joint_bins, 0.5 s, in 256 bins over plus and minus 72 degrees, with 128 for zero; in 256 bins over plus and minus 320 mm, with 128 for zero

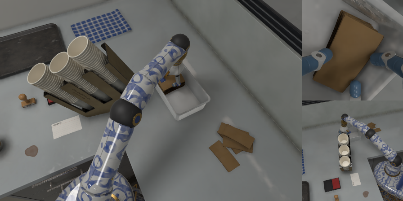R joints 3 51 -16 43 22 82 -63, 691 -68 65, 13 13 -98, 67 72 18, 58, tips 0 -41 146, 28 21 145, -27 21 145. Torso joints 461. Base. Camera 114 -208 831, 48 20 -86, 35 -94 -3

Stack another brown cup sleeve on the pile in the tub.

128 128 128 128 128 128 128 138 128 122 129 135 132 129 121 132 129 128 128 128 128
